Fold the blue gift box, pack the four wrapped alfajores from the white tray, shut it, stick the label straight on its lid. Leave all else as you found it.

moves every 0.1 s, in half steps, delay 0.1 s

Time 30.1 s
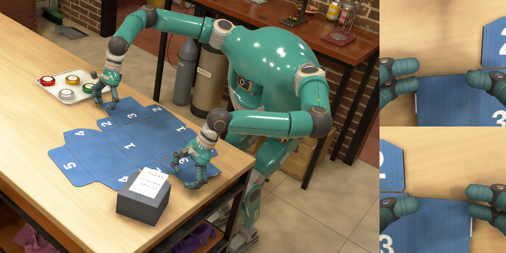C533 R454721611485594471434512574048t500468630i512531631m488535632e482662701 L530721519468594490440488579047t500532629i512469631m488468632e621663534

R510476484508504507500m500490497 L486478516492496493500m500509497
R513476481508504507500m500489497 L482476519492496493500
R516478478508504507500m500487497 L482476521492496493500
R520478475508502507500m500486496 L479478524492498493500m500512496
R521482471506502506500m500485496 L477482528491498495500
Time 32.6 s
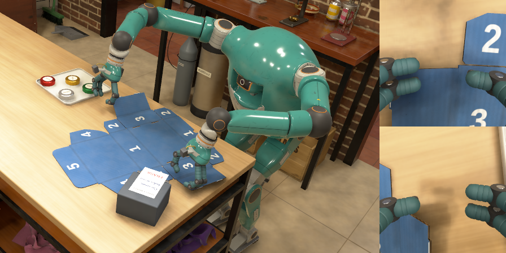C533 R453713612476595480436500577046t500468630i512531631m488531631e482659697 L530721519467594491440487579046t500532629i512469631m488470631e622663534

R500492500
Lm500498500
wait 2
L500500500
R500502500
R500504500 Lm500500501
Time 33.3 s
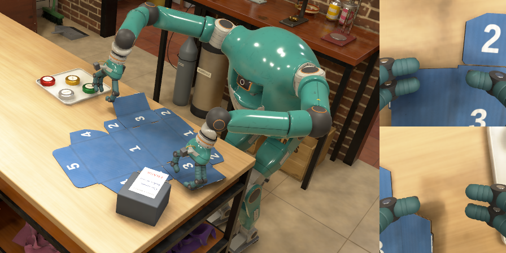C533 R453710612472595486438494578046t500468630i512531631m488531630e482657695 L530721519467594491440487579047t500532629i512469631m488468630e622663534

hold
hold
hold
R536504517493500491500 L509460512502498501500t500504506i500491511m500489512
R572508537486500480500e499494572 L518424526503492503500t500509513i500492513m500489515
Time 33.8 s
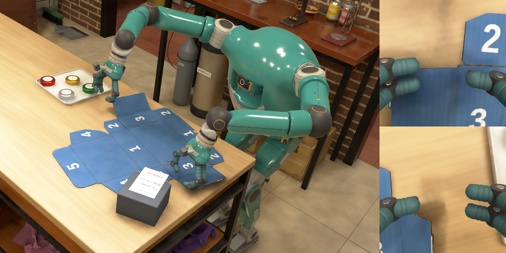C533 R454711612473595485438495578046t500468630i512531631m488531630e482657695 L530721520468594491440487579047t500533630i512468631m488468632e622663534

R586508550483500477500 L527426544504480506500t500509513i500494510m500493511
R585514548485500477500 L530454558508472507500i500496506m500497505e539472499
R575538534489500483500 L529470561509468510500i500497503m500500501e540474500
R561558520493500489500 L526480558509468510500
R536544511 L515490535506480506500
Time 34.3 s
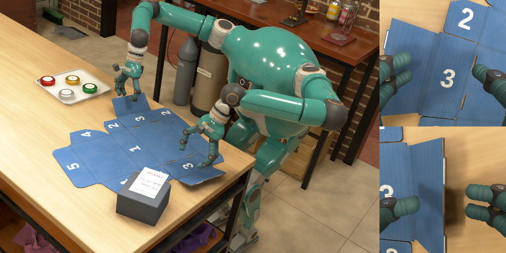C533 R475717622489596473438515577046t500468630i512531631m488531630e483657713 L537706533463592489426478563068t500543645i512457645m488457646e631655533

L504496512t500502500
hold
R499500497 L500500500501500498500
hold
hold
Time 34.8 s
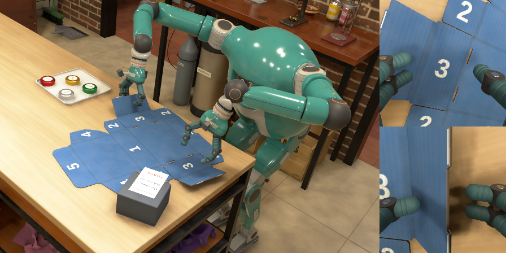C533 R478721623491596472439517577046t500468630i512531631m488531630e483659715 L538705536462592488422476558070t500544644i512457646m488457646e633654533

R506502489496498488500t500503500i500495500m500496500 L510492525503486503500
R512502483492496476500m500495500 L521484552507472509500
R510498489487496472500t500506500i500495500m500495500 L524480562509466510500
R506494496482496474500t500505500i500495500m500495500 L519484560509466510500
R500492500477496477500t500504500i500495500m500495500 L513486558509466510500
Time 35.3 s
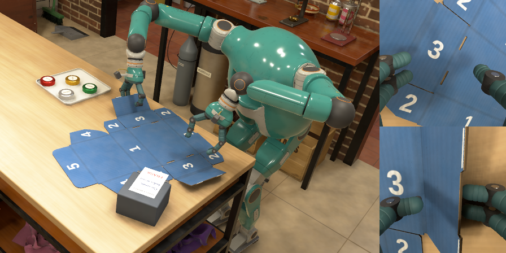C533 R480721620507593465441532574037t500472630i512526631m488526630e483660715 L542702546460590485414468541070t500544644i512457646m488457646e636653533

R497494503477496477500t500503500i500495500m500495500 L509488557509466510500
R494496506477496475500t500503500i500495500m500495500 L504490555509466510500
R491498507478496477500t500503500i500495500m500495500 L499492555509466510500e471486504
R494500506486498486500t500503500i500495500m500495500 L495494554509466510500
Rt500504500i500495500m500495501 L492496552509466510500
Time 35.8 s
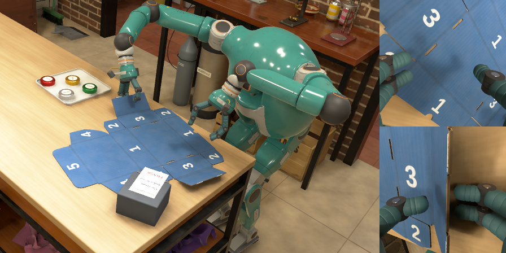C533 R479719621527581448448558563024t500477630i512518631m488519630e484664723 L543698561456587479410457510070t500544644i512457646m488457646e632650534

Rt500504499i500495499m500495500 L491498550509466510500
Rt500504500i500495500m500495500 L487498548509466510500
Rt500504500i500495500m500495500 L484498550509466510500
R500500500t500504500i500495500m500495500 L482500549509466510500
R501494498t500505500i500495500m500495500 L483500547509466510500
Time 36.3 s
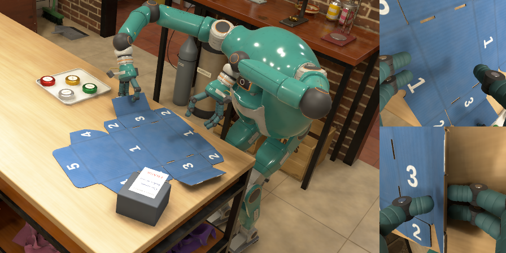C533 R479719621527580447448559562011t500483630i512511631m488512631e484664724 L540698575456585472416450478070t500544644i512457646m488457646e618649537

R499490496t500505500i500495500m500495500 L483502547509466510500e439494522
R490492498500496500500t500505500i500495500m500495500 L484504550509466510500e437492528
R478496503500494500500t500505500 L488514551509468510500
R468498506500494500500t500502498i500498498m500498499 L504542548508476507500
R464500504500492500500t500506495i500494496m500496497 L517564540505484504500
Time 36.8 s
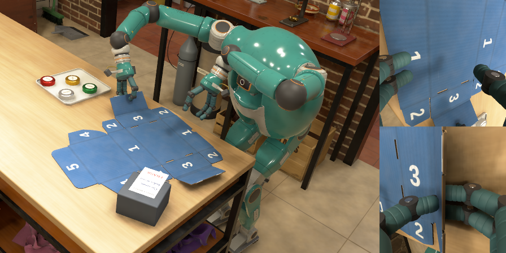C533 R476718621529580448446559561000t500489631i512506632m488506631e484665723 L536700588457584466432446451070t500544644i512457646m488457646e601649544

R467500503500492500500t500510492i500491493m500492494 L517548523
R471500504500494500500t500511492i500490493m500491494
Rt500512492i500489494m500491495
R496502501
hold
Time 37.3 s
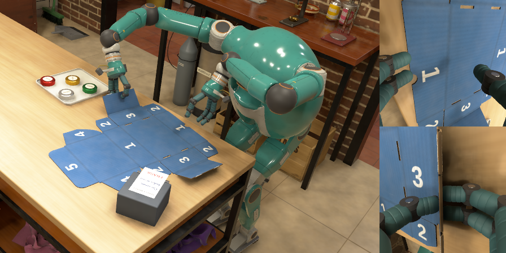C533 R469718622532580449444559558000t500489629i512505630m488504630e483666720 L539708592458584465435446447070t500544644i512457646m488457646e595654546

hold
R494468498500498500500 L490520503500496500500
R489434494500496500500 L485540507500494500500
R495416492499496502500 L489542507
R503418492 L497532501
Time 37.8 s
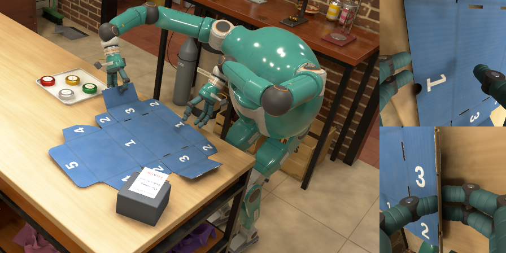C533 R468707621532580450442559557000t500489629i512505630m488504630e483663718 L536714593459584464437446445070t500544644i512457646m488457646e592658547

R505426493 L500518500
R505444493e502476490 L498506499e499496502
R504470495 L487500489
L474498478
L471500475
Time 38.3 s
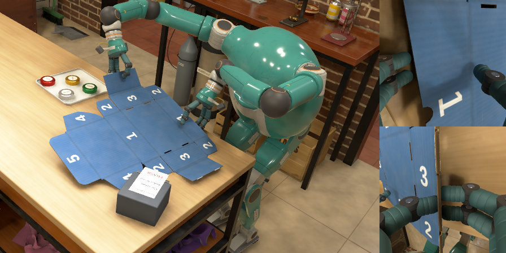C533 R469694620532581450442558557000t500489629i512505630m488504630e483659716 L534717590459584464437446445070t500544644i512457646m488457646e592659547

L473500475
L484500486
hold
L498498499
hold
R499506502t500509494i500492495m500494497 L500500500t500497496m500504494
R494540504500496500500t500503498i500497498m500498499 L501502503503496499500t500492491m500511485
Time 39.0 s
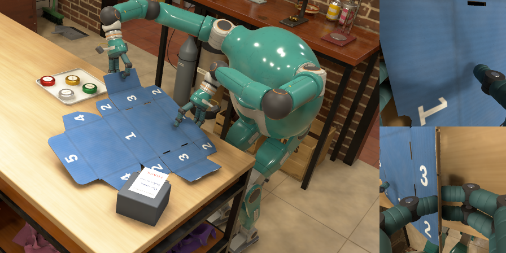C533 R469694620532580450442558557000t500489629i512505630m488504630e483659716 L530717587459584464436446445070t500544644i512457646m488457646e593659546

R491576507t500499500i500501500m500501500 L502504507504496495500t500489486m500510486
R491584507500496500500t500498500i500502500m500502500 L500508506506498494500t500490495i500505499m500499504
R494574506t500497500i500503500m500504500 L501510503507498492500t500492503i500510498m500499509
R494560506t500496500i500504500m500505500 L502510501506498494500t500490502i500517493m500508502
R495548509t500488501i500515499m500514500 L502512501506500494500t500489498i500515493m500513495
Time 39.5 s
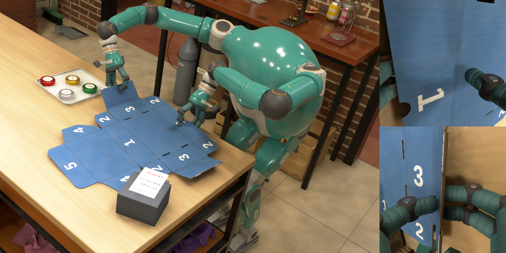C533 R467711621533580451441559555003t500487629i512508631m488506630e483665717 L530718588464587467436451441051t500531635i512462645m488464640e592660546

R496526505t500482501i500519500m500521501 L500512500506502494500t500492497m500510495
R496506505t500481505i500525507m500526508 L500512500505500493500
R484480515t500480512i500526516m500527516 L500510500505500493500t500499499i500501499m500502499
R472458530t500477514i500527514m500527514 L502508501506500494500
R478446526t500472509i500523507m500523507 L502504501506500496500t500500497i500503491m500505491
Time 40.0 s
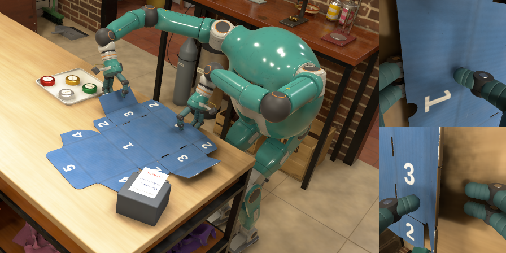C533 R464715624533581451441558556063t500460639i512540642m488540642e483666719 L531721588469591472433458439027t500520633i512476638m488476636e593663546

R490446509502500501500t500471504i500524502m500524502e502474501 L500502500t500506497i500498494m500498495
R506454489507500505500t500481501i500518501m500518501 L500500500501500498500t500512498i500492495m500490495
R515460476511502506500t500488500 L500500500t500513499i500491499m500488498
R526470465514502507500i500508500m500508500 Lt500507500m500490498
R529478460516500510500 Lm500494499
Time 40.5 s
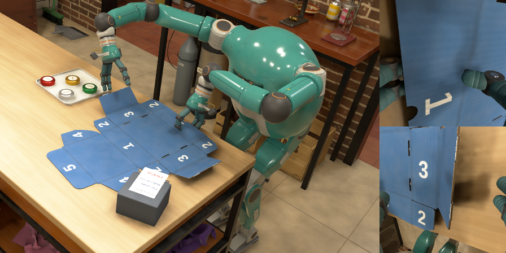C533 R464702624530584455440553559126t500427646i512570647m488570647e483660715 L531722588471592473432461438045t500532630i512471631m488469629e593663546

R533482457515500512500 Lm500499501
R530480458516502510500 Lt500499499m500503502
R530480458516502510500
R530482458516502510500
R529488460516502510500
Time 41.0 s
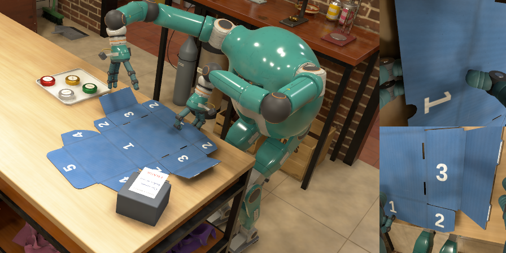C533 R473697613521592468436538566126t500425646i512574647m488574647e482656701 L531722588471592473432461438046t500532630i512469631m488468630e593663546

R529494462516500510500e507480445 Lm500501500
R526502463516500510500e509484446
R524508464516500510500e511486446
R524516464516500510500e512490443
R524516464515500512500e513496445
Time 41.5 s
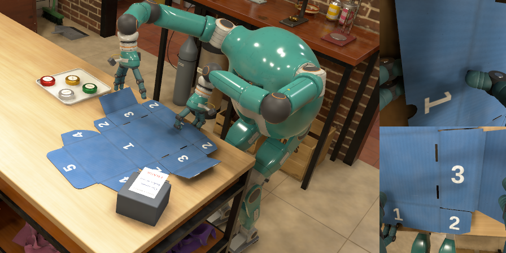C533 R479697604513597480434523571126t500425646i512574647m488574647e484653689 L531722588471592473432461438046t500532629i512469631m488469631e593663546

R525518466515500512500e515500442
R523516466514500509500e518498445
R524520464514500509500 Le500496500
R526524465514500507500
R524532470513500505500
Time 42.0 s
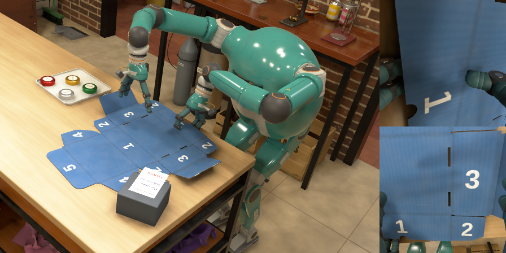C533 R485701594504600494432507573126t500425646i512574647m488574647e488652673 L531722588471592473432461438046t500532629i512469631m488469631e593663546

R520540473510500502500
R516546478508500496500
R515548482506500494500
R512548485504500495500 L500500500503500499500
R511544487503500497500 L500502500504500495500
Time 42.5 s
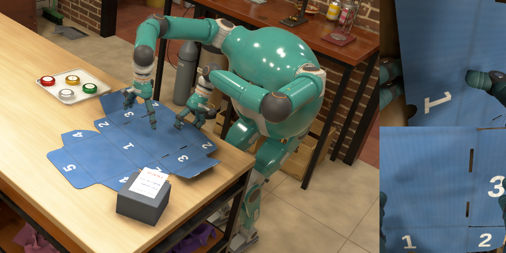C533 R491712588504600504432500574126t500425646i512574647m488574647e493657661 L531722588471592473432461438046t500532629i512469631m488469631e593662546

R507536492503500497500 L498502499507500492500
R504530495 L498502499510500491500
R501522498 L499502497510500491500
R502522501502500501500 L498502499510500489500
R502524501i500499500 L498502499510500489500
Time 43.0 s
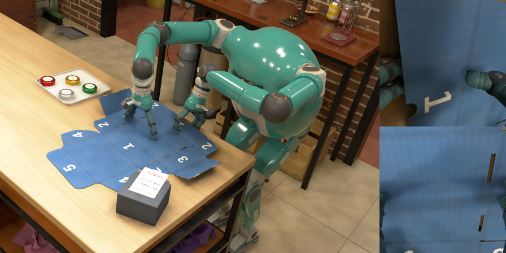C533 R493721586506600505432500574126t500425646i512575646m488574647e495662658 L531723588479596481429471436046t500532629i512469631m488468631e593663546

R500528500502500501500i500498500 L498502499510500491500
L498500499506500494500
Rt500499499i500497501
Li500501499m500502499
R500524500i500496502m500499500
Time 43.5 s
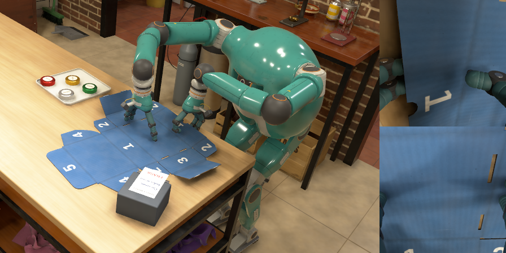C533 R493722586506600505432500574126t500425645i512576645m488574647e494662658 L531724588484598486428479434046t500532629i512469631m488468631e593664546

L499494497
Ri500495502 L491486488501502498500
L483474477m500502498
Rt500501501i500494503 L475462470500502500500i500502499
L469456468
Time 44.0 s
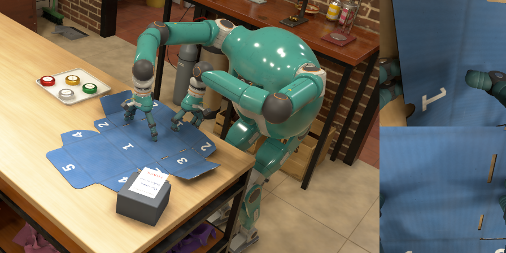C533 R492722585505600505433500574126t500423644i512576645m488574646e495662658 L529720586484598486427479435048t500532629i512467631m488467631e593663545

Ri500494503 L462460465
L455470460i500504498m500505498
R501524503503498499500t500503502i500493503 L454486458i500505498e488486510
L456498458m500506498e483494513
L459508462m500506499
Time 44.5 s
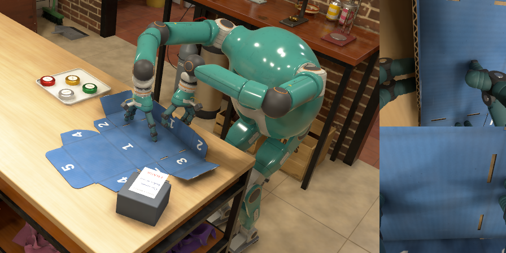C533 R492722585505600505433500574126t500423645i512575646m488574646e495662658 L518712576484598486427479435047t500532629i512468630m488468630e591659548

Rt500504501 L462516465i500505499
Ri500492502 L469522469
L477522477
Rt500505502i500491503 L486518484i500503500
L498508493m500504500
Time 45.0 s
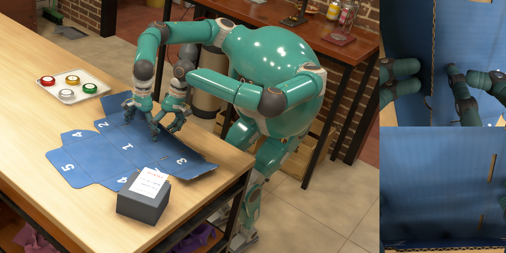C533 R492722585505600505433500574126t500423644i512576646m488574646e495662658 L512715571484598487426479436046t500532629i512469630m488469630e589661549

L521496506
Rt500506503 L548488515i500502501
Ri500490504 L573496516501500496500i500500501
Rt500507503 L587512506505500493500i500498501m500500501
Ri500489504 L591528488i500497500m500499501
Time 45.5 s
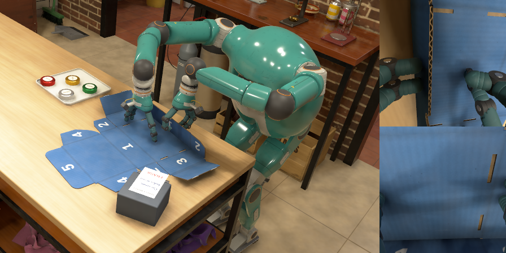C533 R492722585505600505433500574126t500423645i512576646m488574646e495662658 L524713574485598487426480435043t500532629i512472630m488473630e594659545

L585532476m500498501
Rt500507503i500489505 L554522481m500497500
Ri500488505 L518510492
Rt500508503 Lm500498500
R501524504i500487504
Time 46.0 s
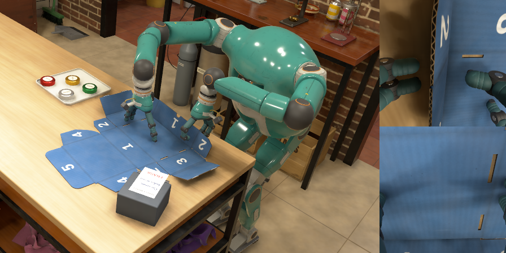C533 R493722585505600505433500574126t500424645i512576646m488574646e495662658 L538718571486598488426482435045t500532629i512469630m488470630e608661538

L498502499501500498500
hold
Ri500487504 L502502490503508499500
Rt500509503i500486505 L508504477505522498500
L514506467506532494500
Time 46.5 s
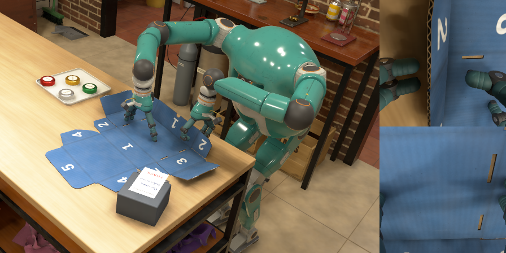C533 R492722585505600505433500574126t500424645i512575646m488574646e495661658 L539719569487599491421484441046t500532629i512469630m488469631e610662537

Ri500486505 L515506465508536495500
Ri500485505 L512504466508536496500
Rt500509503 L507502469506536496500e524494494
Rt500510503 L497498473501538496500e507494498
Ri500484505 L484492479499538497500
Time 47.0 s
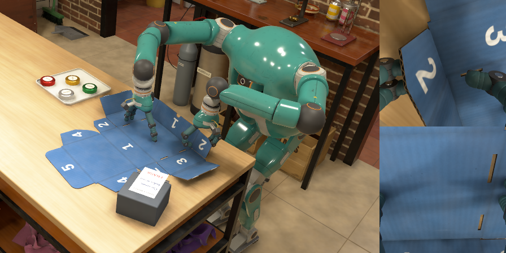C533 R493722585505600505433500574126t500424645i512576646m488574646e495662658 L542719561490599500405490470046t500532629i512469630m488469631e617662535

L476490485498538499500
Rt500510504m500500501 L472488488496536501500
Rt500511504i500483505 L473490492496536501500i500501500
L471492498496538501500
L470494502496538501500i500502500
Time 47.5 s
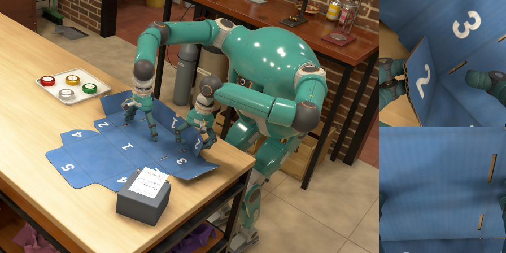C533 R493722585505600505433500574126t500424645i512575646m488574647e495662658 L536716559490600501400490501046t500532629i512468631m488469631e613662536

Ri500483505 L471494504496538501500
Rt500512504m500500499 L471494509497536501500
Rt500512505 L474496512497536501500i500502500
L477500515496538501500
Rt500513505i500482505 L477502517496538501500i500500499
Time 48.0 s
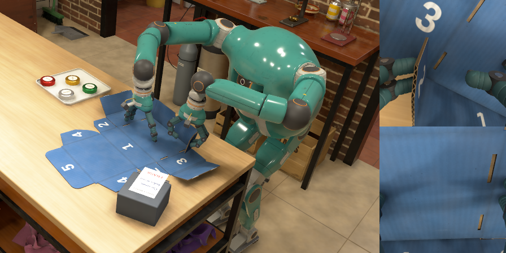C533 R492722585505600505433500574126t500424645i512575646m488574646e495662658 L529715562490599501408490539046t500532629i512470631m488467631e605662539

L477504522496536499500m500502499
Ri500482506 L480508525496536499500i500499500m500503499
L483510530496536501500
L485512535497536501500m500503500
Ri500481506 L490518552497532501500
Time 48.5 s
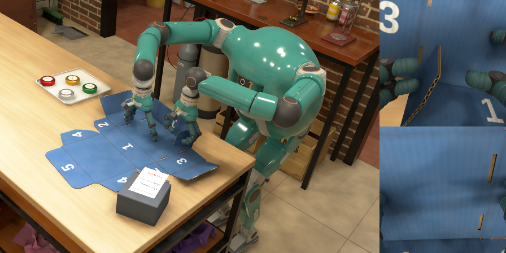C533 R493722585505600505433500574126t500424645i512575646m488574646e495662658 L525716568490599500424492565046t500532629i512469631m488468630e600663542

L498526571498524499500e473502516
L503516546500516500500e487498508
Rt500513504 L507490475500506500500m500502500
L525474430
Ri500481505 L552474427
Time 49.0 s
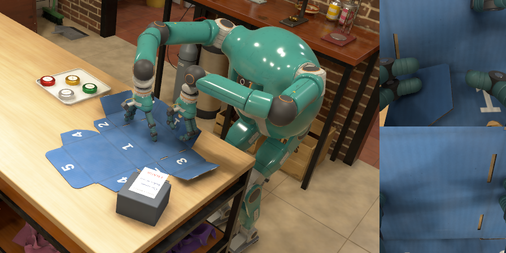C533 R493721585505600505433500574126t500425645i512575646m488574646e495662658 L527716571490599500436493576045t500532629i512469631m488471630e600662542

Ri500480505 L543472433501500504500m500499500
L501460426500502513500m500498500
Rt500513505 L462460418500502519500
Ri500480506 L442474413499502521500
L436490411498502523500
